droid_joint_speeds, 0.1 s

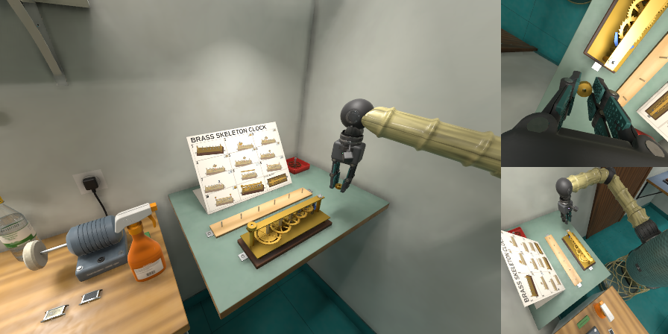R joints 140 74 56 111 -73 -99 -87, 606 -471 994, -1 0 -100, 85 53 0, 24. Torso joints 472. Base. Camera 139 -25 1350, 86 -24 -46, -27 -96 0

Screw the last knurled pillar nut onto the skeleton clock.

[-0.05, -0.17, 0.06, 0.08, 0.09, 0.08, -1.59, 0.86, 0.000, 0.000, 0.000, 0.00]
